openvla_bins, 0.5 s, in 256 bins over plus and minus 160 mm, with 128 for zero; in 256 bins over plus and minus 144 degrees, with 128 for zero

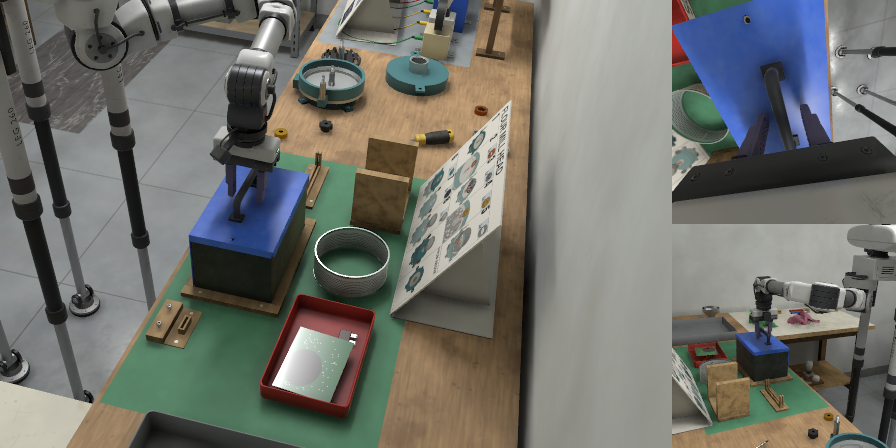R -168 -60 1309, -9 76 64, -97 -22 12, 45. Base. Camera 967, 7 -77 -64

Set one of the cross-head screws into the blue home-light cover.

129 104 107 128 128 128 103 128 128 128
